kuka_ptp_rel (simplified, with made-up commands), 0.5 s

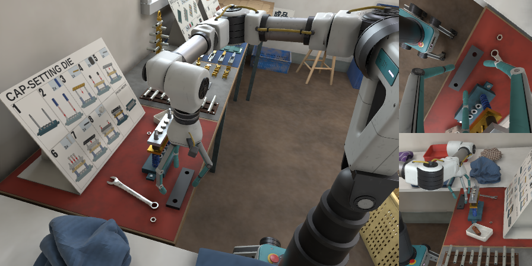R joints 85 18 -93 97 -99 85 -100, 446 61 35, 0 0 -100, 100 0 0, 90, tips 0 -38 199, 50 30 200, -50 29 199. Torso joints 312. Base. Camera 313 575 597, 15 -79 -60, -96 -25 9

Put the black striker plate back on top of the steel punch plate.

PTP_REL {A1 -1.41, A2 -0.17, A3 -0.97, A4 -0.71, A5 -1.46, A6 -1.31, A7 -0.23}
GRIP(89.8)
